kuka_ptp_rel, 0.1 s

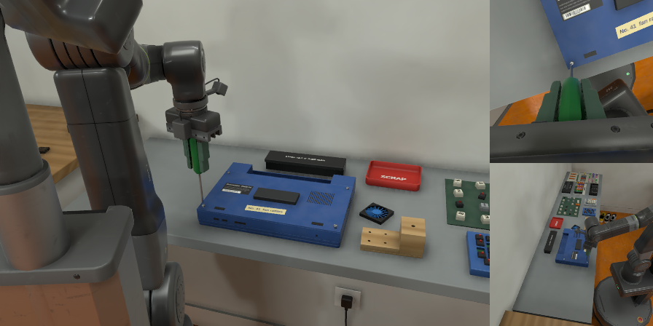R joints 0 5 100 0 75 35, 386 -63 974, 0 0 -100, -57 -82 0, 24. Torso joints 326. Base. Camera -486 -192 1438, 88 3 -47, 0 -100 -5

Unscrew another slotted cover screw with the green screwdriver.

PTP_REL {A1 0.03, A2 0.03, A3 -0.03, A4 0.02, A5 0.00, A6 12.75}
GRIP(0.0)
